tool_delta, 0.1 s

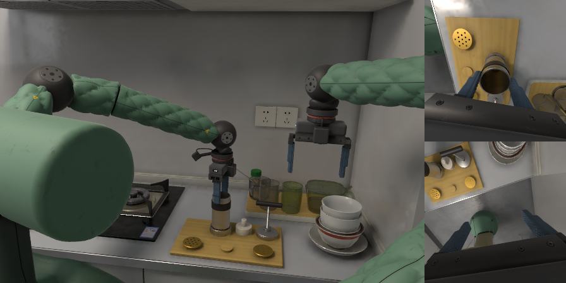R 257 286 777, 0 100 0, 97 0 -23, 110. L 36 475 1024, 0 100 0, 37 0 93, 60. Camera 618, 0 27 96, 100 -2 0

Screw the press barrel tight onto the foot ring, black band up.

R500500500500500500500 L500500505500500500490
